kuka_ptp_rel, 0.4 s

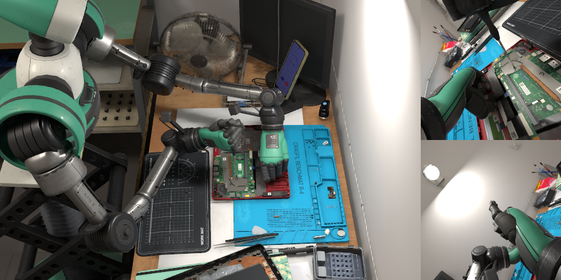R joints 30 16 -67 100 94 80 6, 505 7 222, 83 42 36, 39 -91 15, 0, tips 54 100 77, 23 46 56, 5 45 53, -12 42 46, -29 40 44. L joints 53 4 -34 57 60 -81 -69, 555 -10 10, 0 1 -100, 6 100 1, 1, tips 18 -35 106, 18 -59 108, 7 -43 74, -10 -40 65, -21 -39 59. Torso joints 226. Base. Camera 439 -1183 1246, -2 73 -68, 100 -3 -6

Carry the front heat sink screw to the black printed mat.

R: PTP_REL {A1 0.84, A2 7.30, A3 -1.37, A4 5.10, A5 1.54, A6 -9.35, A7 6.28}
L: GRIP(2.6)
